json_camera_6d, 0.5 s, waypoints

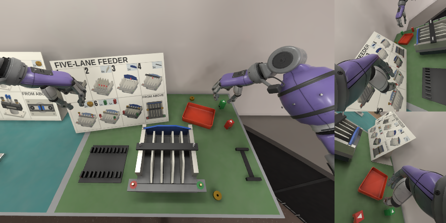R 232 -53 528, 5 58 81, -87 -38 32, 34, tips 15 22 124, 24 71 125, 6 71 126, -10 40 66. L -306 -25 422, 0 64 76, -77 49 -41, 16, tips 15 -32 124, 24 -62 125, 6 -62 125, -10 -41 65. Base. Head 0 50. Camera 503, 0 -64 -76
{"right": {"position": [0.232, -0.053, 0.528], "rotation": [-0.492, 0.724, -0.484, -0.869, -0.377, 0.319], "gripper": 0.034, "thumb": [0.015, 0.022, 0.124], "index": [0.024, 0.071, 0.125], "middle": [0.006, 0.071, 0.126], "ring": [-0.010, 0.040, 0.066]}, "left": {"position": [-0.306, -0.025, 0.422], "rotation": [0.642, 0.586, -0.495, -0.767, 0.491, -0.413], "gripper": 0.016, "thumb": [0.015, -0.032, 0.124], "index": [0.024, -0.062, 0.125], "middle": [0.006, -0.062, 0.125], "ring": [-0.010, -0.041, 0.065]}, "base": [0.000, 0.000, 0.000], "head": [-0.001, 0.870]}

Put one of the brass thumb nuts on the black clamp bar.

{"right": {"position": [0.136, -0.094, 0.675], "rotation": [-0.257, 0.872, -0.417, -0.964, -0.201, 0.172], "gripper": 0.034, "thumb": [0.015, 0.022, 0.124], "index": [0.024, 0.071, 0.125], "middle": [0.006, 0.071, 0.126], "ring": [-0.010, 0.040, 0.066]}, "left": {"position": [-0.306, -0.025, 0.422], "rotation": [0.642, 0.585, -0.495, -0.767, 0.492, -0.412], "gripper": 0.016, "thumb": [0.015, -0.031, 0.124], "index": [0.024, -0.063, 0.125], "middle": [0.006, -0.062, 0.125], "ring": [-0.010, -0.041, 0.065]}, "base": [0.000, 0.000, 0.000], "head": [-0.002, 0.870]}
